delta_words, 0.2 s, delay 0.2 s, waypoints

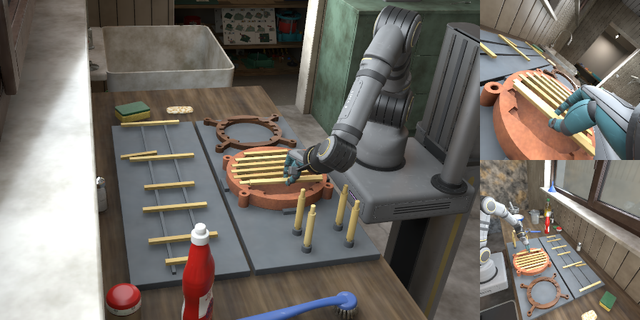R 162 706 1115, -22 96 20, -24 -25 94, 0, tips 13 29 104, 13 50 106, 4 35 56. Base. Camera 779, 3 51 86, 100 -6 0

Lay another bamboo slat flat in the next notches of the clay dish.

R left 1 down 1 away 1 ccw 1 tipright 1 close 1t501506499i501493498m500500501 B500500500
